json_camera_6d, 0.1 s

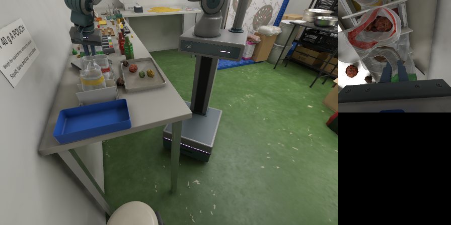R -356 -256 704, -22 57 79, -97 0 -26, 13. Base. Camera 1236, 0 -75 -66
{"arm": {"position": [-0.356, -0.256, 0.704], "rotation": [0.149, 0.822, -0.549, -0.965, 0.000, -0.262], "gripper": 0.013}, "base": [0.000, 0.000, 0.000]}

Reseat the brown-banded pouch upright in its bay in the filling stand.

{"arm": {"position": [-0.357, -0.256, 0.705], "rotation": [0.149, 0.823, -0.548, -0.965, 0.000, -0.262], "gripper": 0.013}, "base": [0.000, 0.000, 0.000]}
